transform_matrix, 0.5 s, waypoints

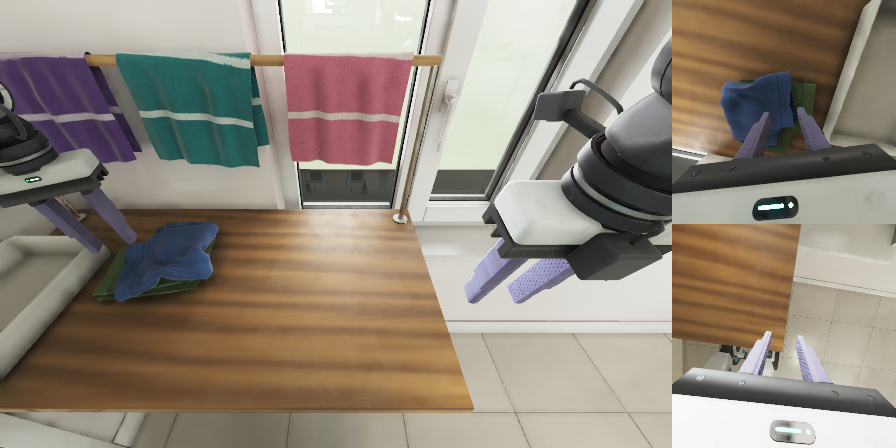R 334 -201 193, 17 0 -98, 0 -100 0, 46. L 492 428 121, 2 -8 -100, -31 95 -9, 50. Base. Head 0 42. Camera 154 0 467, 74 0 -67, 0 -100 0
right matrix: 0.985 -0.001 0.174 0.334 -0.001 -1.000 -0.002 -0.201 0.174 0.001 -0.985 0.193; gripper: 0.046
left matrix: -0.951 -0.307 0.024 0.492 -0.308 0.948 -0.084 0.428 0.003 -0.087 -0.996 0.121; gripper: 0.050
base: 0.000 0.000 0.000
head: 0.000 0.734

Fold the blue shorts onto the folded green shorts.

right matrix: 0.985 -0.001 0.174 0.334 -0.001 -1.000 -0.002 -0.201 0.174 0.001 -0.985 0.192
left matrix: -0.966 -0.257 0.020 0.485 -0.257 0.963 -0.085 0.433 0.003 -0.087 -0.996 0.082
head: -0.002 0.733
